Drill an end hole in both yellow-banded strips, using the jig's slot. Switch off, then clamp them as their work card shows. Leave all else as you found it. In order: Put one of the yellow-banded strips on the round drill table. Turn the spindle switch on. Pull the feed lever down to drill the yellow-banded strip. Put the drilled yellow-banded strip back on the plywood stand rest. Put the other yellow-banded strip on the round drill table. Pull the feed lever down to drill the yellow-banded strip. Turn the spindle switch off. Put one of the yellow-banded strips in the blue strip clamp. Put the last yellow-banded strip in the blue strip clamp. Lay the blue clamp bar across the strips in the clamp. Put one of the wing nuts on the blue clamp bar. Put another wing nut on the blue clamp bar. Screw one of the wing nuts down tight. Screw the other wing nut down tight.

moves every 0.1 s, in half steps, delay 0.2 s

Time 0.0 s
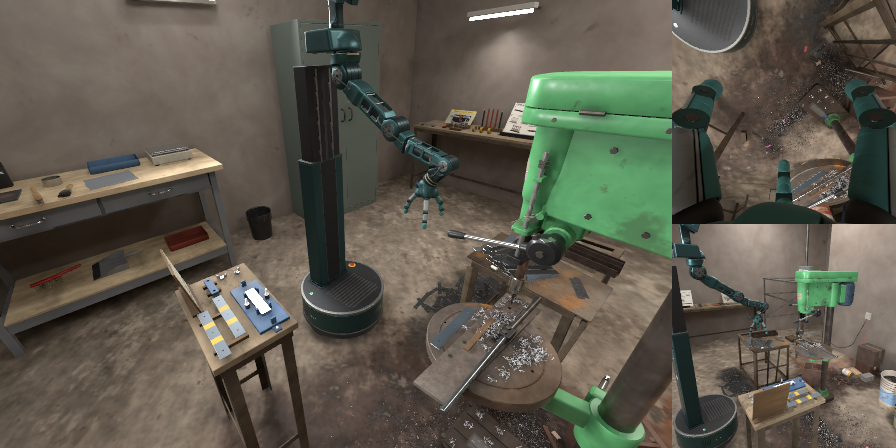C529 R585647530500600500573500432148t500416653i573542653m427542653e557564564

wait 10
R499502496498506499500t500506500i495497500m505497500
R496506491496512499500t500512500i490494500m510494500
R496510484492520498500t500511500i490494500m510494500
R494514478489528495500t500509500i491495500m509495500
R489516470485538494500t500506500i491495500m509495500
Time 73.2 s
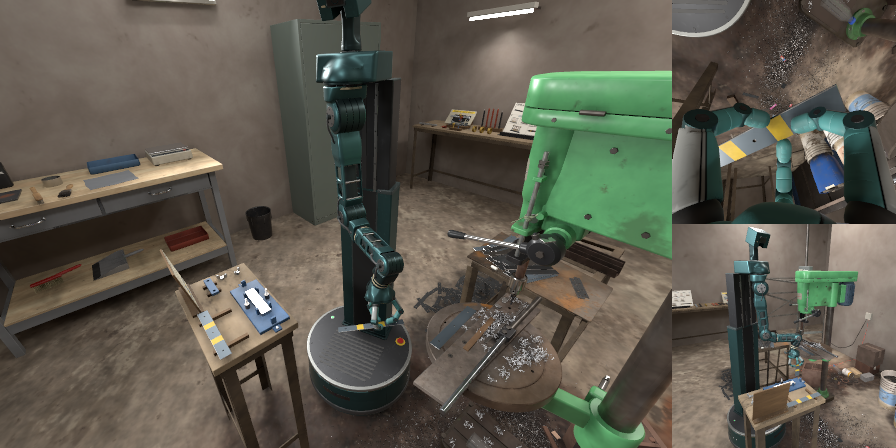C529 R528698430507595468537468413029t500474637i515509634m479512637e508625493

R429488462502584492500m503495497
R427482462502584494500m503495497
R423476463502584494500i501499500m503495497
R421470464501584496500i501499500m503495497
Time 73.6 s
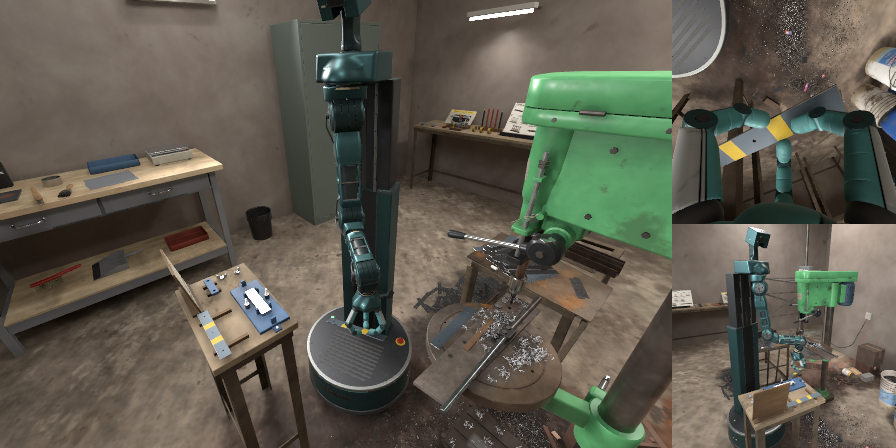C529 R512696422493595470477469408029t500474637i515509634m479512637e507624487

R416462465501584496500i501499500m503495497
R413458468499584496500i501499500m503495497
R409454469499584496500i501499500m503495497
R408450473499584496500i501499501m503495498
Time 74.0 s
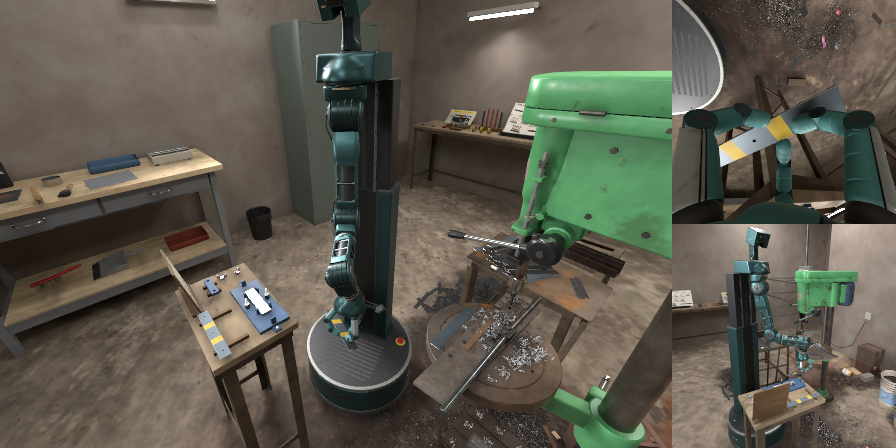C529 R494690414481596479426472439029t500474637i515509634m478512637e502623480

R402448478497584495500i501499501m503495498
R403450484498584493500i501499501m503495498
R400450488496584493500i501499500m503495497
R398450493496584493500i501499500m503495497
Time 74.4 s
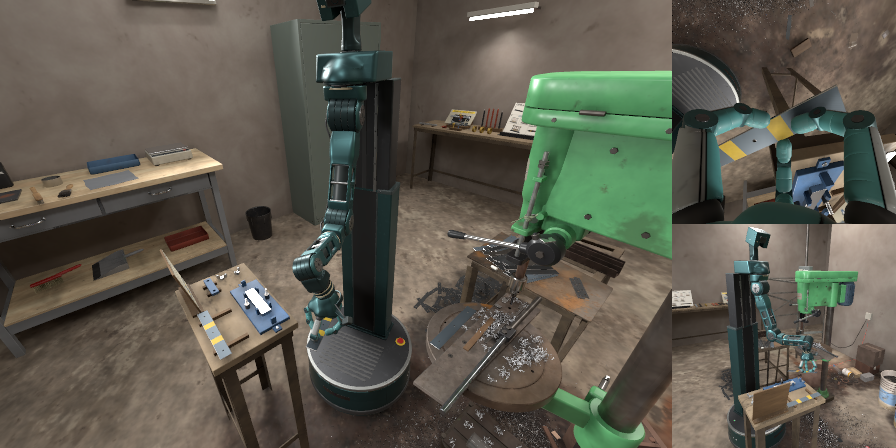C529 R471678409476597493403477502029t500474637i515509634m478512637e494620474

R398452502496584493500i501499500m503495497
R398456508494584492500t500504497i501499500m503495497
R399464514492584492500i501499500m503495497
R397470520492582492500i501499500m503495497
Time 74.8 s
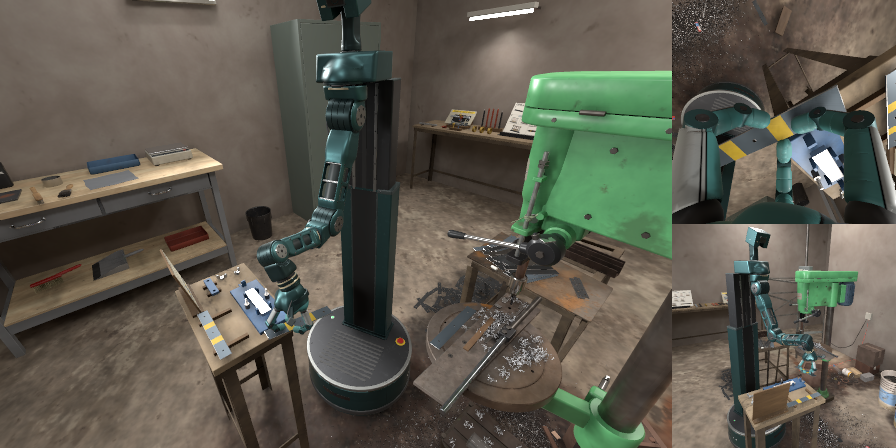C529 R452669409481598503418483554030t500474637i516509634m478513637e484617471

R397480530492584490500i501499501m503495498
R399490537492582490500i501499501m503495498
R405502545492580492500i501499501m503495498
R412512549491576494500t500504498i501499500m503495497
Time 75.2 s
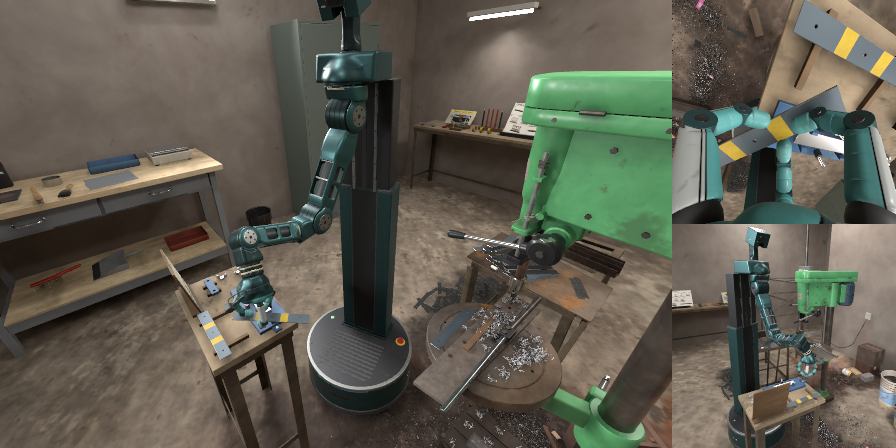C529 R427664415493600505471493595030t500474637i516509634m478513637e475614473

R424524552493568496500i501499500m504495497
R435532549494558498500i501499500m504495497
R450536540496546499500i501499500m504495497
R462536533498534499500i501499500m504495497
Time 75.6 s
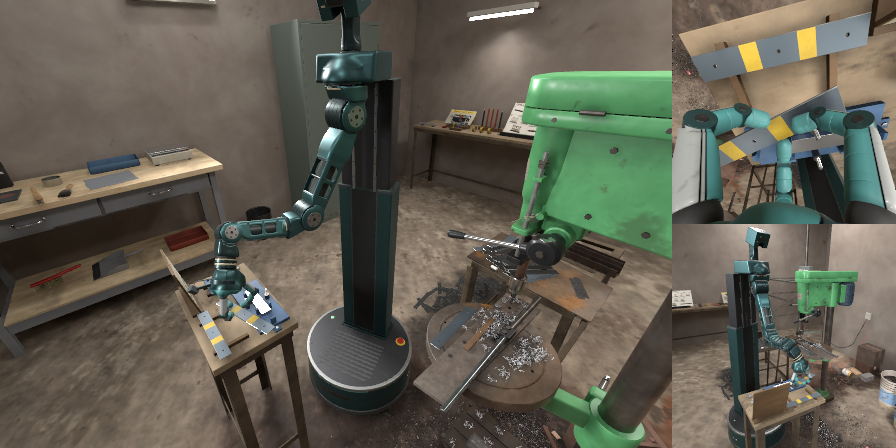C529 R411669425499600502522498598030t500474637i516509634m478513637e470614478

R478538521500520500500i501499500m504495497
R494538507501508502500i501499500m504495497
R502532501505502505500i501499501m504495497
R502522499507498506500i501499501m504495497
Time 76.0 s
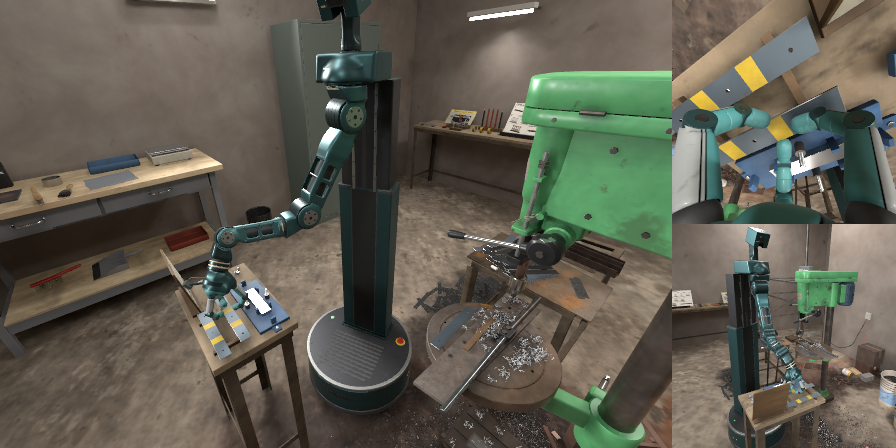C529 R405677430500600502539499592030t500474637i516509633m478513637e469614479

R500510500505498503500i501498501m504495497
R501502498m504494496
Rm504494497
Rm504494497
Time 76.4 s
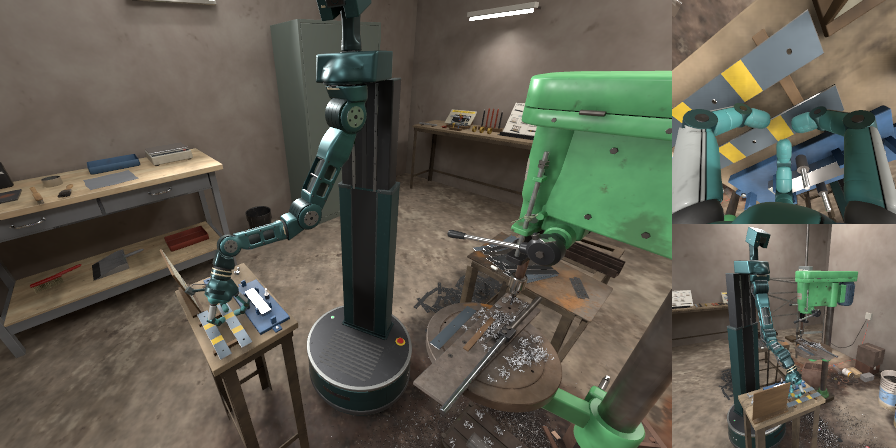C529 R405680430497600505538496592030t500474637i516509634m478513637e469614478

Rm504494497
Rm504494497
Rm504494497
Rm504494497
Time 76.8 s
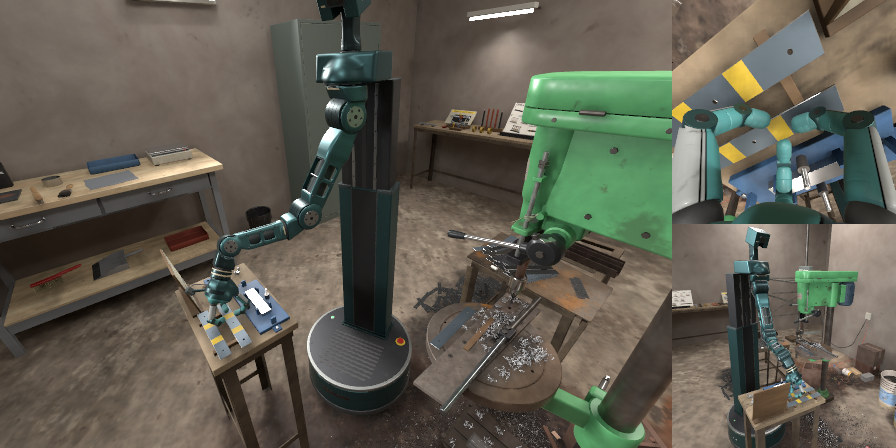C529 R405680430497600505538496592030t500474637i516509634m478513637e469614478

Rm504494497
Rm504494497
Rm504494497
Rm504494497
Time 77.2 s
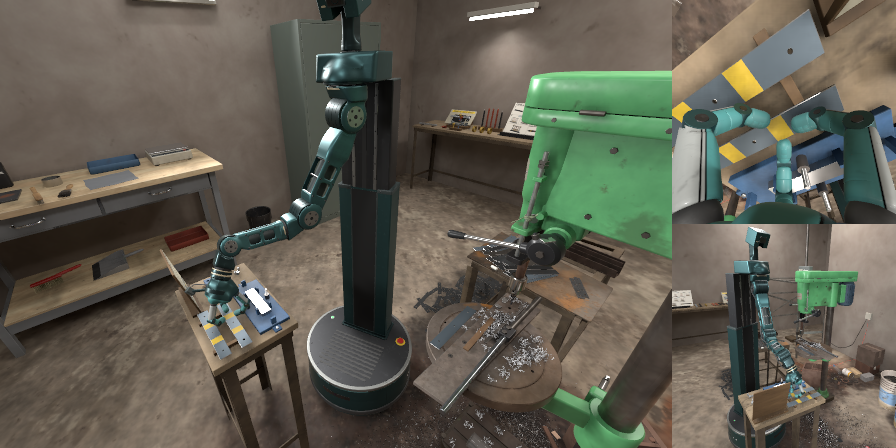C529 R405680430497600505538496592030t500474637i516509634m478513637e469614478

Rm504494497
Rm504494497
Rm504494497
Rm504494497
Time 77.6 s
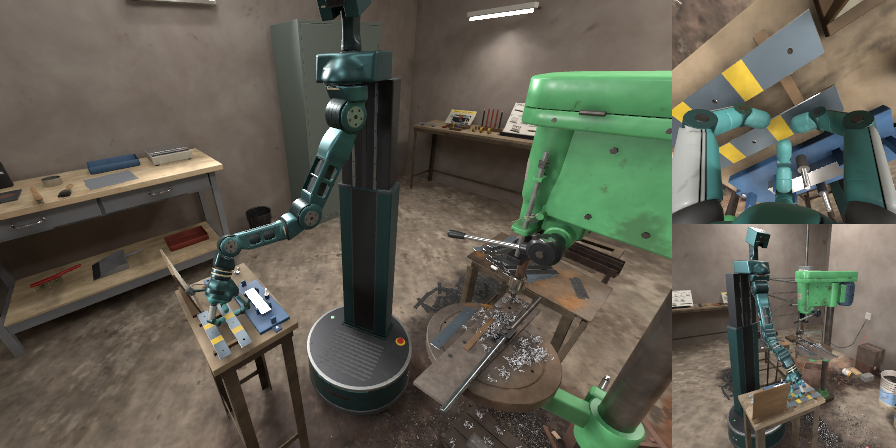C529 R405680430497600505538496592030t500474637i516509634m478513637e469614478

Rm504494497
Rm504494497
Rm504494497
Rm504494497
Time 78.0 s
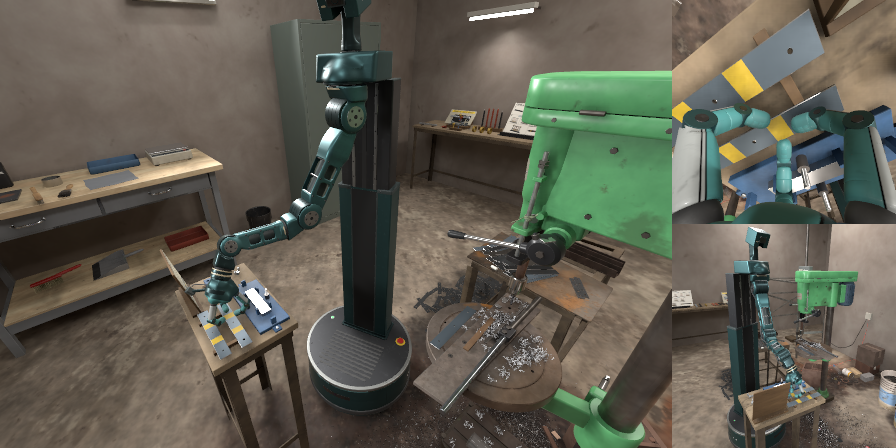C529 R405680430497600505538496592030t500474637i516509634m478513637e469614478

Rm504494497
Rm504494497
Rm504494497
Rm504494497
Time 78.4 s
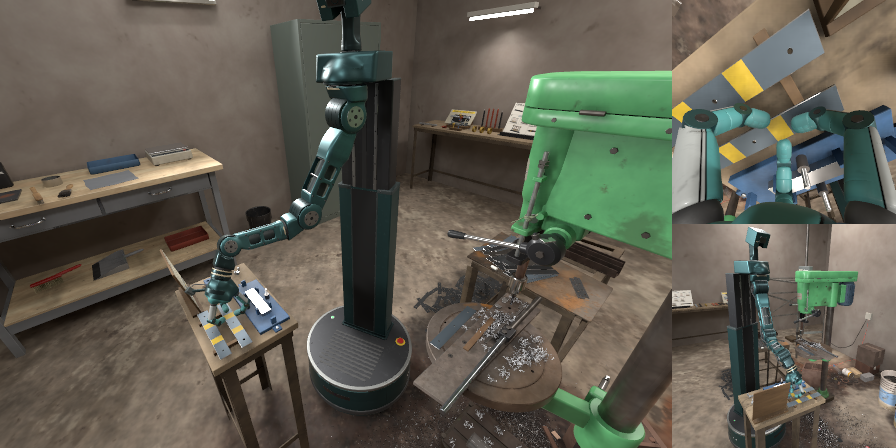C529 R405680430497600505538496592030t500474637i516509634m478513637e469614478

Rm504494497
Rm504494497
Rm504494497
Rm504495497
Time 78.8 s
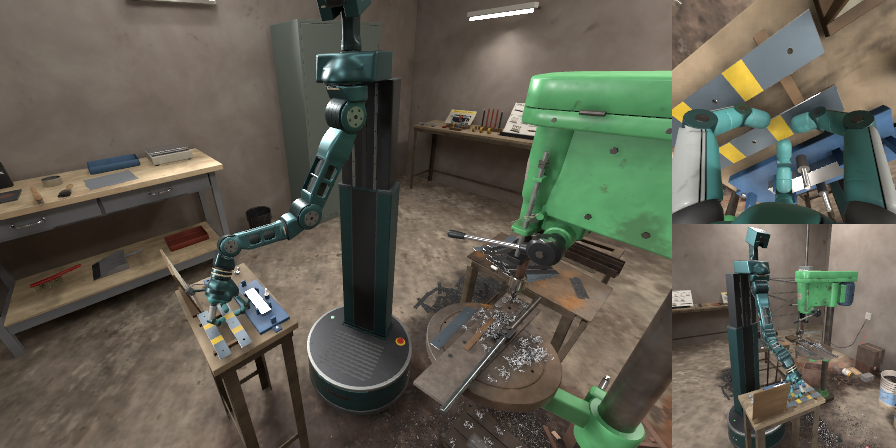C529 R405680430497600505538496592030t500474637i516509634m478513637e469614478

R500502500t500502500m502497499
R500504500t500499500m500500501
Ri501501500m499501500
Rt500498500i502501500m498501500
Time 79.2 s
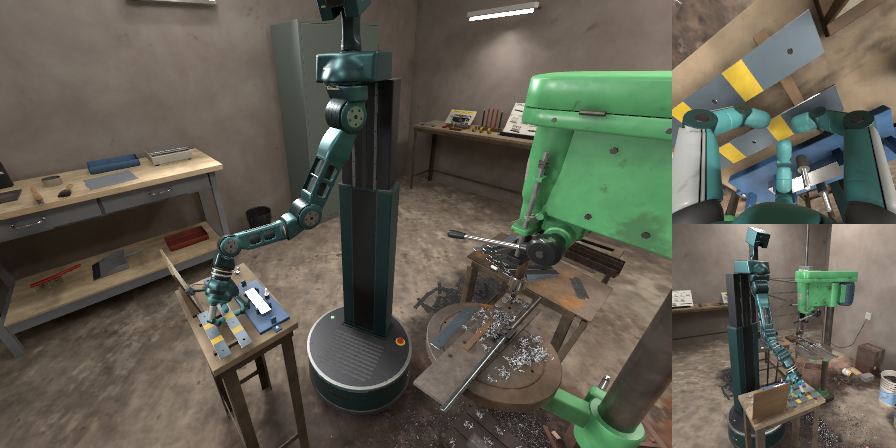C529 R405680430497600505538497592030t500474637i516509634m478513637e469614478

Rt500497500i503502500m497502500
Rt500496500i504502500m496502500
Rt500494501i511506502m494503501
Rt500497500i513507503m497502500
